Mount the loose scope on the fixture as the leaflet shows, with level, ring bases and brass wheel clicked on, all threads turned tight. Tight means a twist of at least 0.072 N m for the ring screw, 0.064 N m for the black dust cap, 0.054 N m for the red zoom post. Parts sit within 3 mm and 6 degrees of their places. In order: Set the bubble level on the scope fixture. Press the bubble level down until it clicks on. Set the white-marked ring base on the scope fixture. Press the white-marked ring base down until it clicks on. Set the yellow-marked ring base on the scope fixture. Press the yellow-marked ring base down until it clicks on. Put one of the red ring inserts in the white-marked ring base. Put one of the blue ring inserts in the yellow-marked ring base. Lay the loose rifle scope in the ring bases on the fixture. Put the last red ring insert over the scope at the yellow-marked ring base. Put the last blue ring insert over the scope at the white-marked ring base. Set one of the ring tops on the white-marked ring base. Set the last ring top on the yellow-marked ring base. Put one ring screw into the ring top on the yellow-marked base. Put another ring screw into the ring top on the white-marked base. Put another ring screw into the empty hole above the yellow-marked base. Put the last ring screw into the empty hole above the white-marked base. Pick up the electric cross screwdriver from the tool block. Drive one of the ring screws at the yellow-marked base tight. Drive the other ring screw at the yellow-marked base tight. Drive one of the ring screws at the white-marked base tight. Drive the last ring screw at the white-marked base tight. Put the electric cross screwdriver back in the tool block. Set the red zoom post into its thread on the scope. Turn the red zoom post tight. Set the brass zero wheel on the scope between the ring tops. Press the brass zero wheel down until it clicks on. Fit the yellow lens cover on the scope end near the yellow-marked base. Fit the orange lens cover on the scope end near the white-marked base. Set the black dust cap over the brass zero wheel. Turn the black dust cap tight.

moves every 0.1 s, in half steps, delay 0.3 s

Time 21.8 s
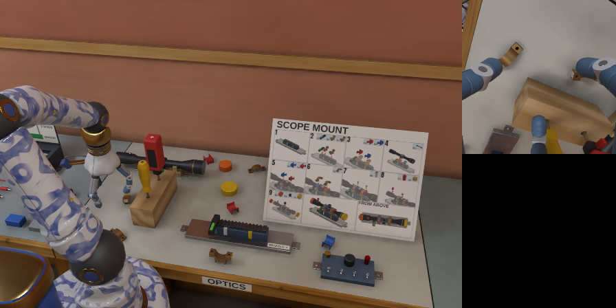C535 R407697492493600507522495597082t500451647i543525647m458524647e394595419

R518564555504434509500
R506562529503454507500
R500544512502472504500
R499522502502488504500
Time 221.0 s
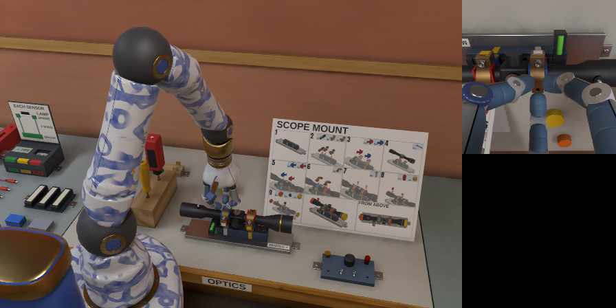C535 R488695473502600508428496569011t500486646i512506646m488506646e461571423

hold
Rm499501500
hold
hold
R504486498500504500500
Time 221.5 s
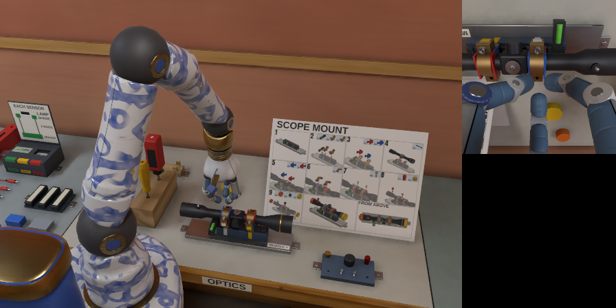C535 R488693476502600508427496568014t500485646i513507647m487507647e460571423

R513474494500510500500
R540474480498522499500
R571482464497532501500
R596490453499546502500
R606498445499558502500
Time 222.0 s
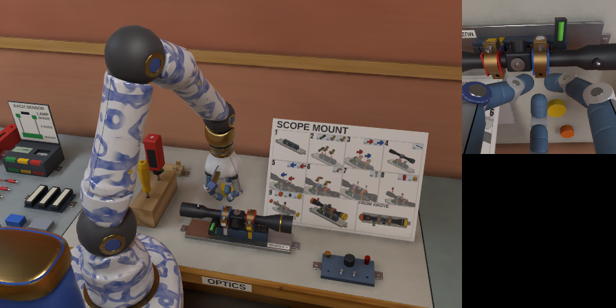C535 R490690475503600508431496572014t500485646i513507647m487508646e458570421

R611500441497566501500
R614500441497572501500
R614500443496576502500
R614500443496578502500
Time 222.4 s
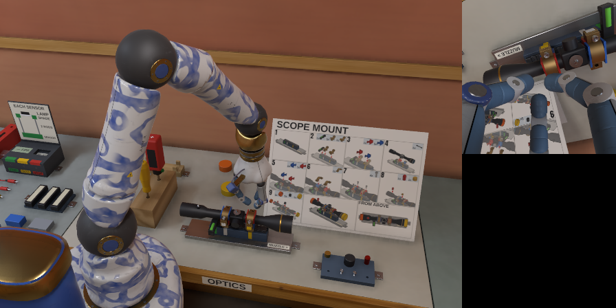C535 R511688464504600506461496592014t500485646i513507647m487508646e463571420

R614500443497578501500
R613500442499578502500
R612508444499578502500e568544500
R605526447501574503500
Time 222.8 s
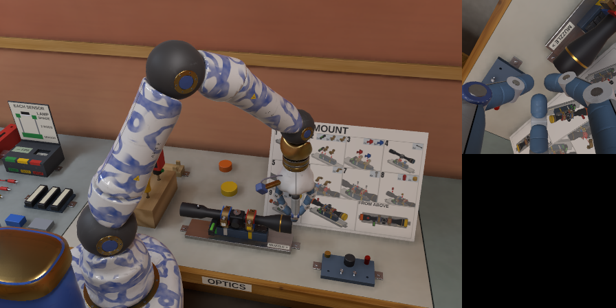C535 R532688454503600502508498600014t500485646i513507647m487508646e474576420

R582560458502568501500
R553592474500562500500
R527604491500552500500
R510600499500540500500
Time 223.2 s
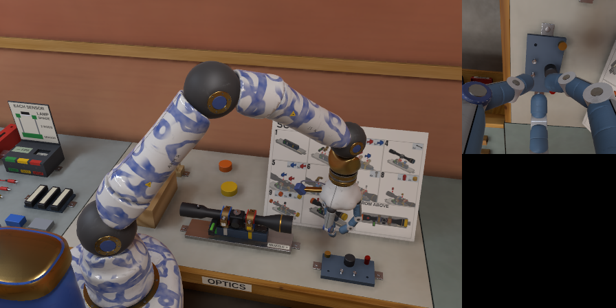C535 R555690442501600500561500580014t500485646i513507647m487508646e488586421

R500574500501526498500
R497546501501514498500
R498522503
hold
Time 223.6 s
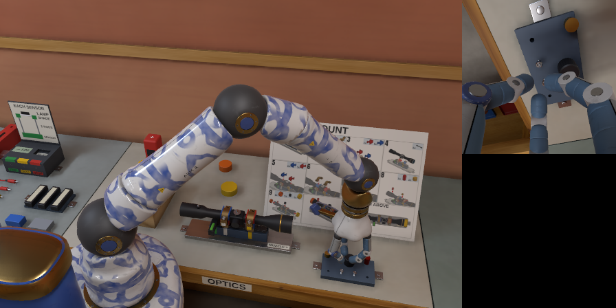C535 R563712438499600499587501548014t500485646i513507647m487508646e500598424

R499500502500500500500
hold
R500502500
R497512501
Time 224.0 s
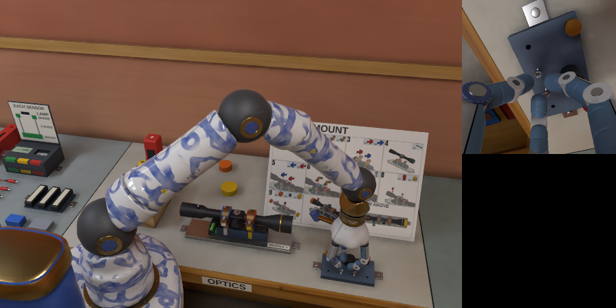C535 R563717438500600500589500545014t500485646i513507647m487508646e502601425

R497524501
R497530501
R497528501
R497516501
R500506500
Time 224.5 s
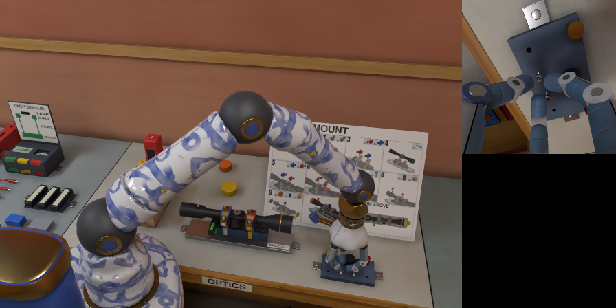C535 R562718438500600500589500545014t500485646i513507647m487508646e503603426

hold
R500500500i501500500
Rt500502500i498499500m502499500
Rt500504500i496498500m504498500
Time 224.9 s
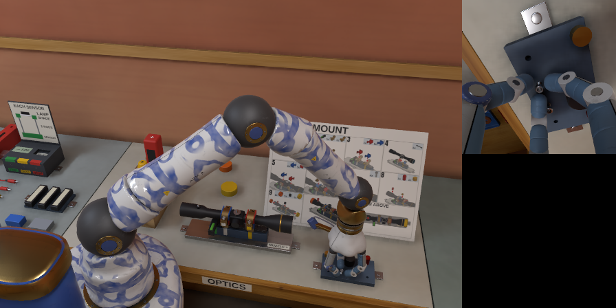C535 R562723438500600500589500545014t500485646i513507647m487508646e504605426

hold
Rt500504500i495497500m504498500
Rt500504500i495497500m504498500
Rt500501500i498499499m502499499
Rt500503498i494496496m506496496
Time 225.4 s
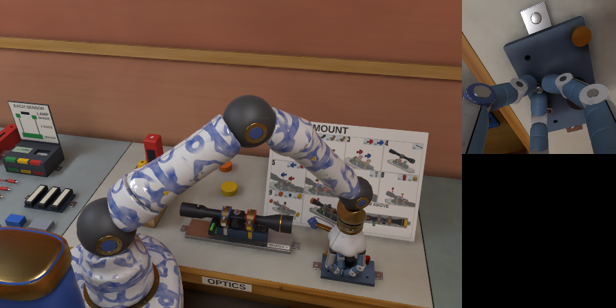C535 R562723438500600500589500545008t500488646i510506647m489506646e504605426

Rt500505496i491495494m509495494
Ri492496495m508495495
Rm507496496
hold
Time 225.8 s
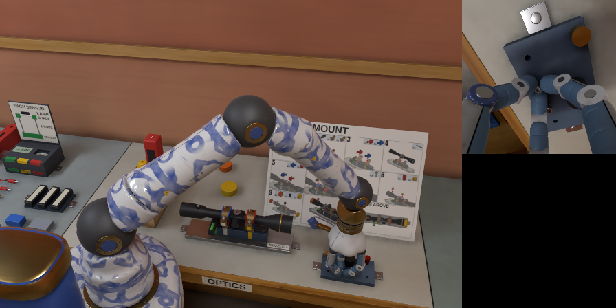C535 R562723438500600500589500545005t500489647i509505647m491505646e504605426

hold
hold
hold
R500482500
R500462500500504500500
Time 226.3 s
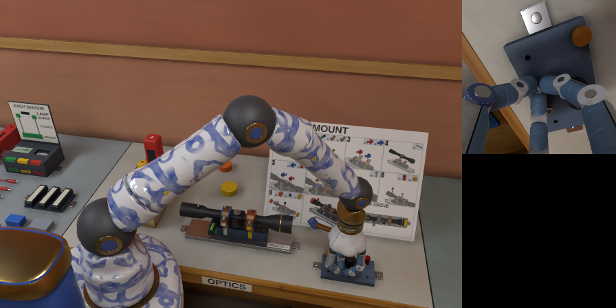C535 R562723438500600500589500545004t500489646i508505646m491505646e504605426

R498430499500514500500
R497400501498524499500
R485384509498534499500
R467386524498544499500
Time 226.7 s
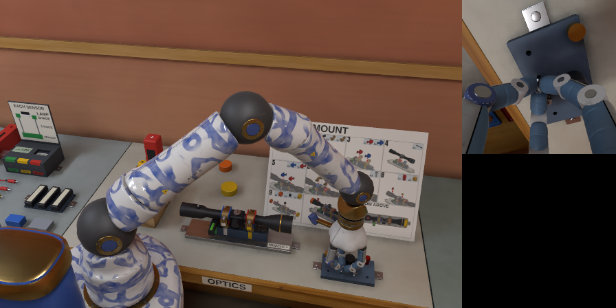C535 R562718438500600500590500543004t500489646i508505646m491505646e503603426

R439416547497552498500
R413452566496556500500
R396480577496558500500
R391496579496560500500
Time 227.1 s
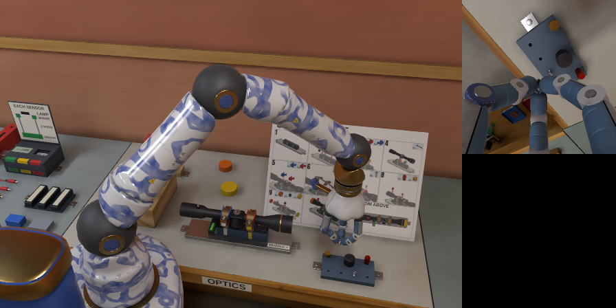C535 R557695442502600499599499516004t500489646i508505646m491505646e491590427

R391500579496560500500
R393500580496558502500
R393500580496552502500
R398504576496548502500
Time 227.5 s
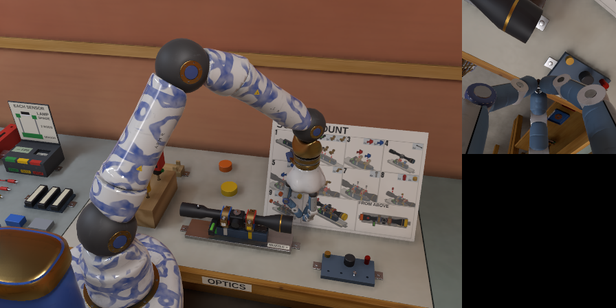C535 R536691457502600495596497474004t500489646i508505646m491505646e475581436

R415516563497538501500
R438532544499530502500
R468540522499518502500
R490538508499510502500
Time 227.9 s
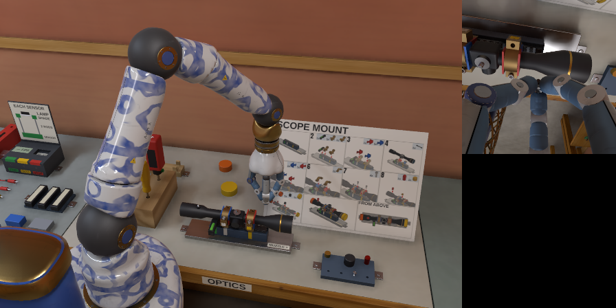C535 R514691474500600492580496441004t500489646i508505646m491505646e462578443

R499524502
R503508499
hold
hold
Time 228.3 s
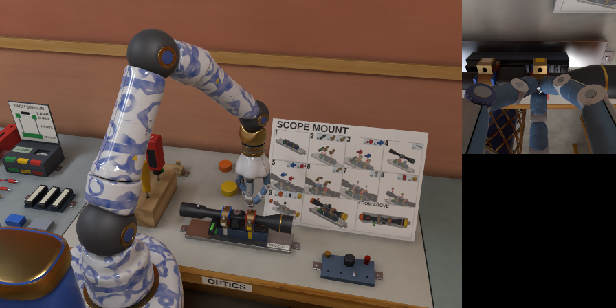C535 R507698478498600491573495432004t500489646i508505646m491505646e460581449

Ri494496496m507495496
R501502503
R501504503
R502504504503500499500
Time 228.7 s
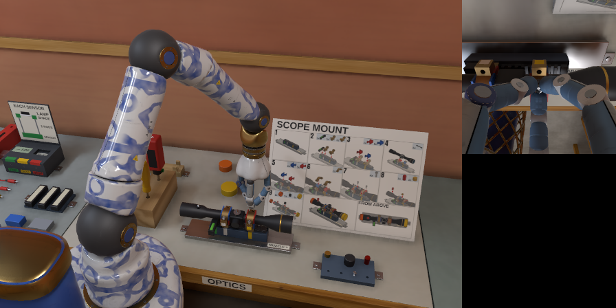C535 R508699478498600491573495432004t500489646i508505646m491505646e461581449

R502504504
R501506503
R502510501
R500508500
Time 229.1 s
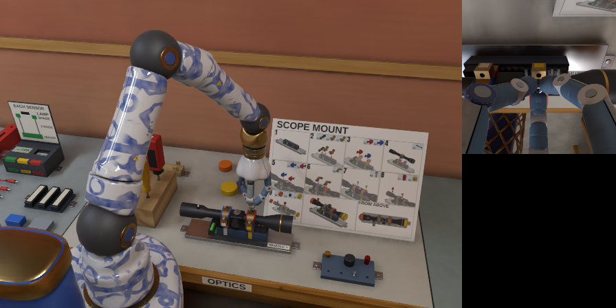C535 R508700478498600492573496432004t500489646i509504646m491505646e461582449

R499506497
R499504497
R499504497
R500504500
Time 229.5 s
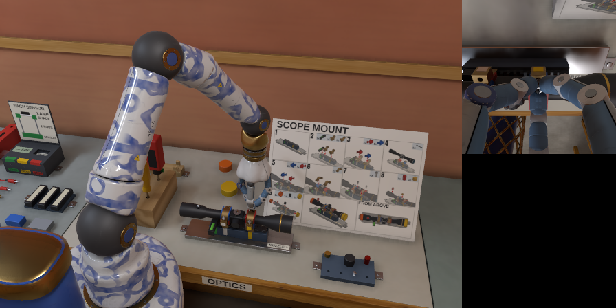C535 R508702479498600492573496432004t500489646i509504646m491505646e462582450

R500504500
hold
R501502498
hold
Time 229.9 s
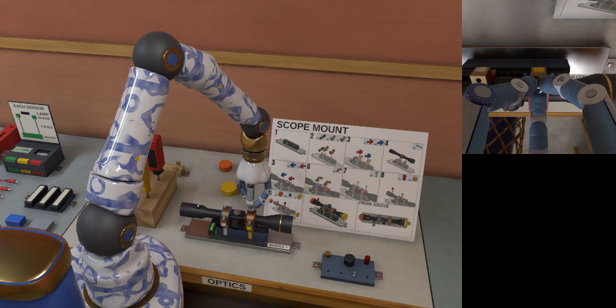C535 R508703478498600492573496432004t500489646i509504646m491505646e462583450

R500502500
hold
hold
hold
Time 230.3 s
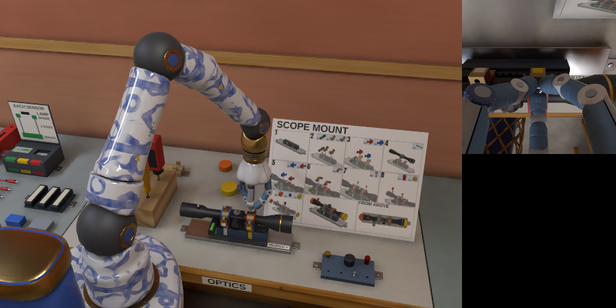C535 R508703478498600492573496432004t500489646i509504646m491505646e462583451

Rt500503498i496498498m504497497
Rt500501500i499500500m501500500
Rt500499500i501500500m499500500
Rt500499500i501501500m499501500
Rt500498500i502501500m498501500
hold
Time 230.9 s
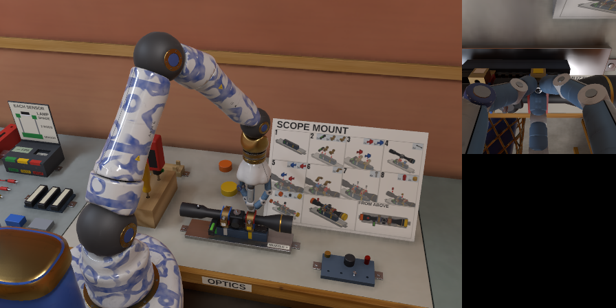C535 R508703478498600492573496432005t500489646i509504646m490505646e462583451

hold
Rt500501499
Rm498501500
hold
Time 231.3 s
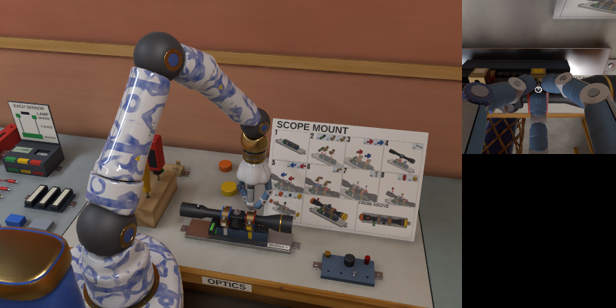C535 R508703478498600492573496432009t500487646i511505646m489505646e462583451

R500494500i500500499
R498484499
R499472495t500499501i501501500m499501501
R497460482t500498501
R495456474
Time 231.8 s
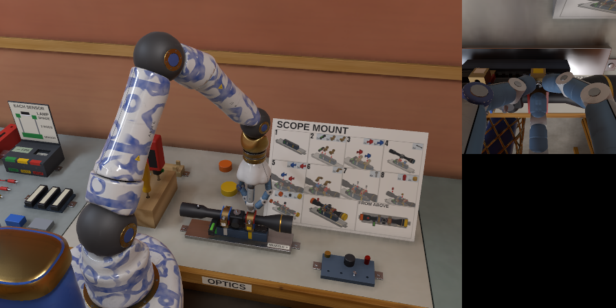C535 R508703478498600492573496432009t500488645i512506646m488506645e462583451

R492464474
R494478482i501501500
hold
hold
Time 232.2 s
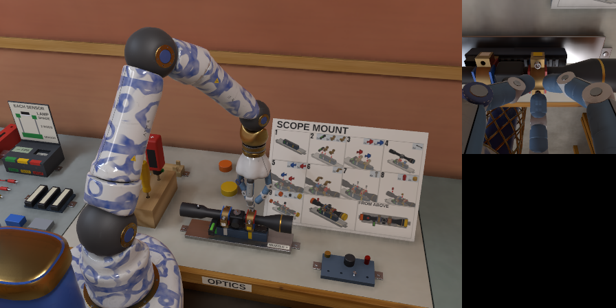C535 R508697476498600492573496432012t500486646i512506646m487507646e459579445

hold
R504484498t500499500m500501500
R514472492
R544474473500498500500
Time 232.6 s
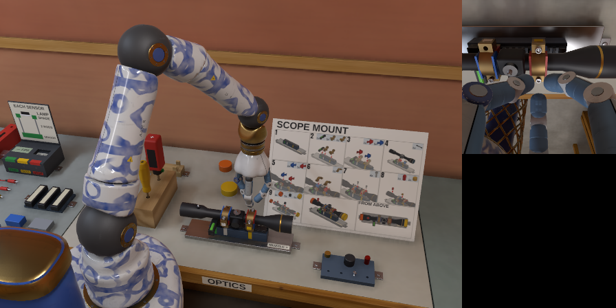C535 R507693473498600492573496432013t500486646i513507646m487507647e458577443

R576484455500496500500
R599492441503494499500
R607496436503494499500
R611498434504494498500e564522483
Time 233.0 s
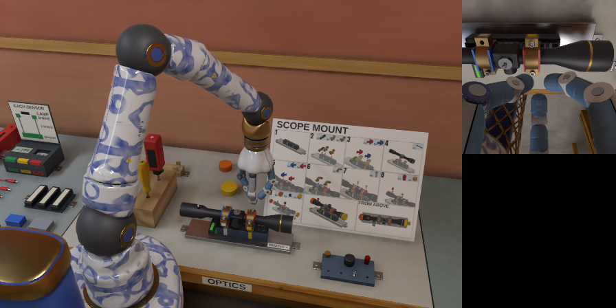C535 R511689471498600492573496432014t500485646i513507646m487508647e458576441

R611500434504492498500
R612500432504492498500
R609500433503492499500
R608508435504492498500
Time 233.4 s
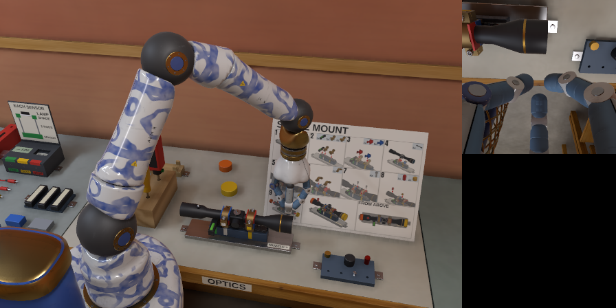C535 R530688460498600494576497435014t500485646i513507646m487508647e470580439

R604520437504492498500
R585554449504492498500
R559590465504494498500
R529608483502494497500
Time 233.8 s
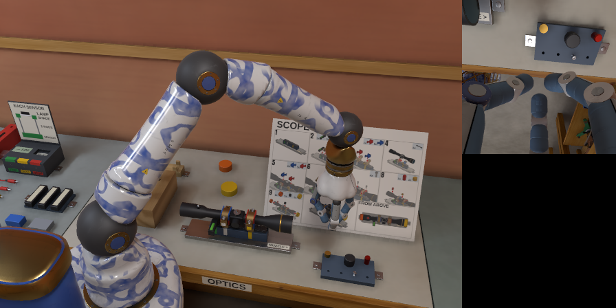C535 R556688444499600497580499440014t500485646i513507646m487508647e486588435

R510604495
R499580502501498498500
R498552503
R499524502
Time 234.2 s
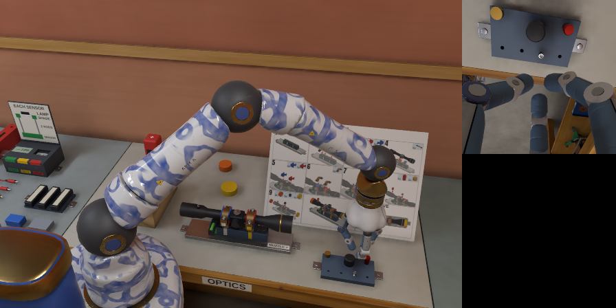C535 R570704436499600499583500444014t500485646i513507646m487508647e500601432

hold
hold
hold
R499510502501498498500
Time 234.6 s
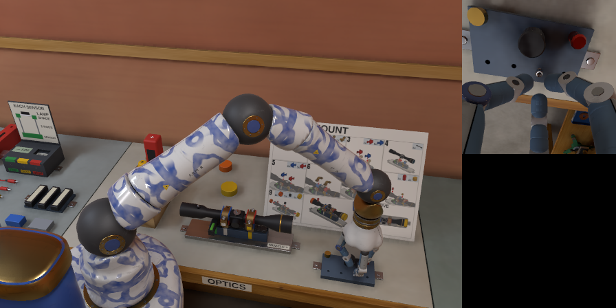C535 R570717436499600499583500445014t500485646i513507646m487508647e503607432

R501524503503498499500
R501530503
R499528502
R499518502
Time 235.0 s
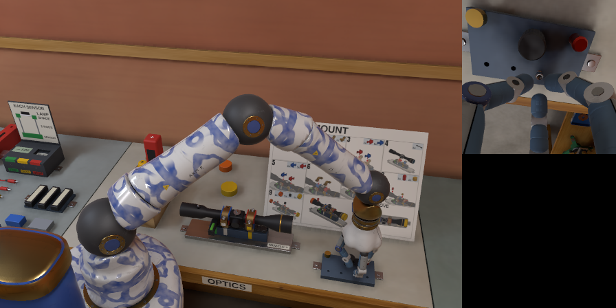C535 R570718436500600500584500445014t500485646i513507646m487508647e504607432

hold
hold
hold
Rt500504500i496498500m504497500
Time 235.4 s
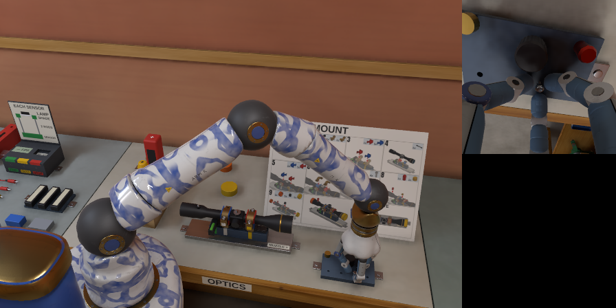C535 R570723436500600500584500445014t500485646i513507646m487508646e505611432

hold
Rt500504500m504497500
Rt500504500i496498500m504497500
Rt500501500i499500500m502499499
R500500500t500503498i495497497m506497497
Rt500505496i492495494m509495494
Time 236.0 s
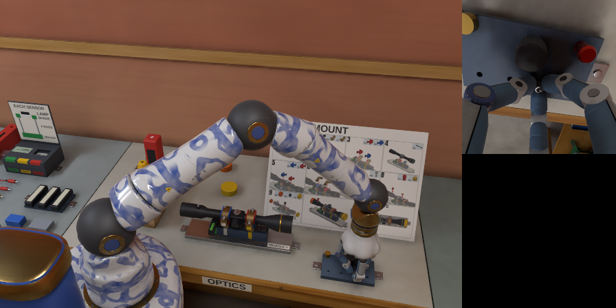C535 R570723436500600500584500445007t500488646i510506646m490506647e505611432

Ri492495495m508496495
Ri493496496
Rt500505498
Rm506496497
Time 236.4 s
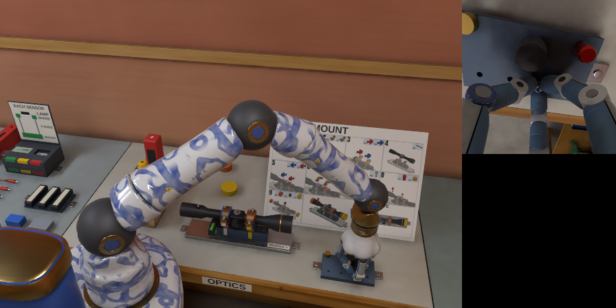C535 R570723436500600500584500445005t500489646i509505646m491505646e505611432

hold
hold
hold
R500484500
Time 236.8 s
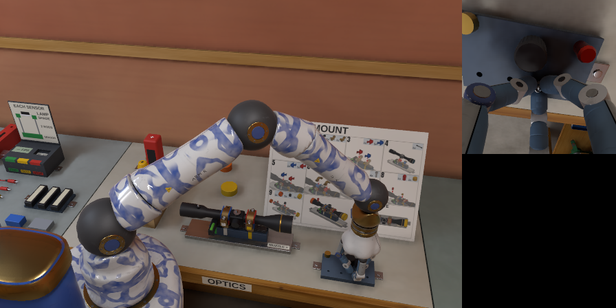C535 R570723436500600500584500445004t500489646i509505646m492505646e505611432

R500464500
R500432500500502500500
R497404501498504499500
R486386508497504501500
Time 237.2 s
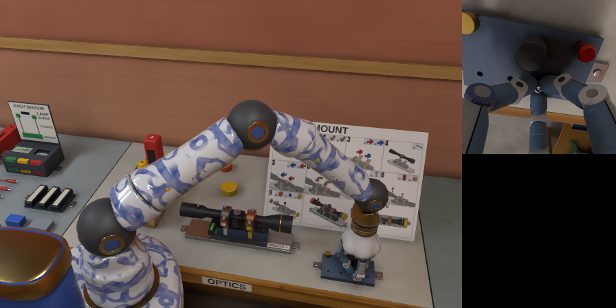C535 R570723436500600500584500445004t500489646i509505646m491505646e505610432

R468386518497504501500
R439416535497504501500
R409450552496506502500
R393478564496506502500
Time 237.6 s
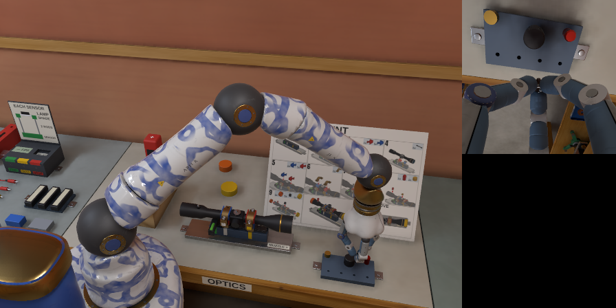C535 R569703437500600500583499444004t500489646i509505646m491505646e498600432

R390494564496506502500
R388500565496506502500
R388500565496508502500
R387500567496508502500i494496497m507496496
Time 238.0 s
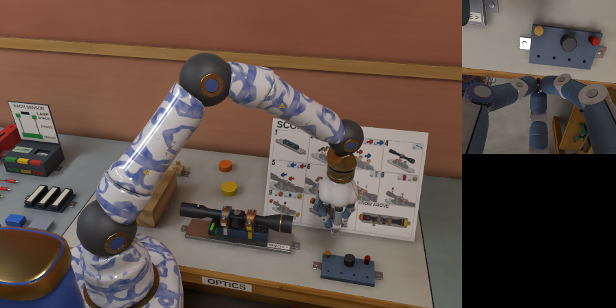C535 R552691447501600498580498440004t500489646i509505646m491505646e483586436

R389500566496506502500
R389500566496506502500
R388500565496506502500e449484504
R389500563496506502500
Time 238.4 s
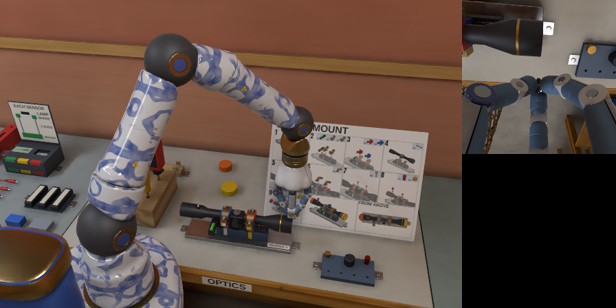C535 R531691458500600496577497437004t500489646i509505646m491505646e468579440

R394504559498504503500
R412518552498504503500
R438532537
R470540519
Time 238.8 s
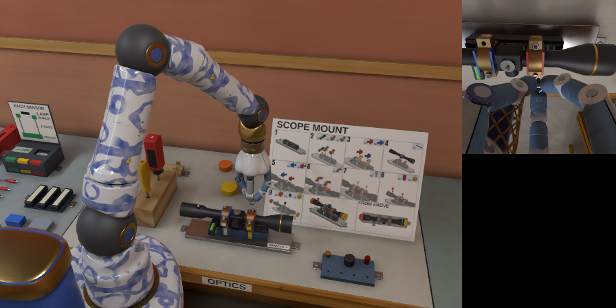C535 R505691474500600493574495433004t500489646i509505646m491504646e456576441

R490536505
R500522500
hold
hold
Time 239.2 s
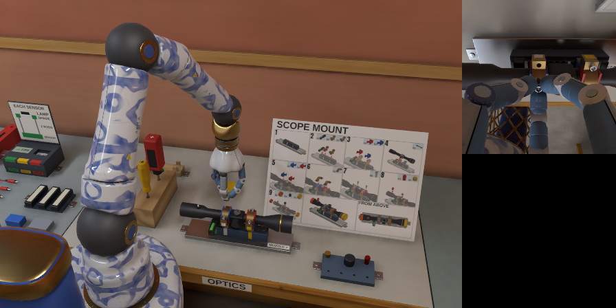C535 R491697482498600491573495432004t500489646i509504646m492504646e452577446

hold
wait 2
R502502501
R503504502500502500500
R505504503
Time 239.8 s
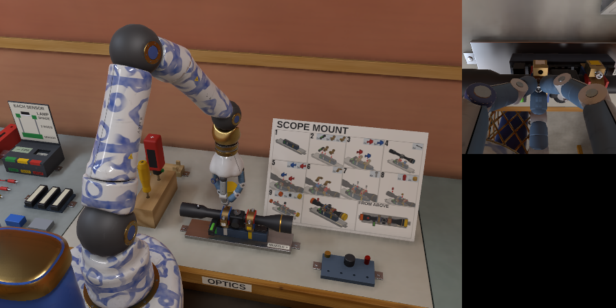C535 R491700482498600492573496432004t500489646i509505646m492504646e452578447

R505504503
R502506501
R500508500
R500508500
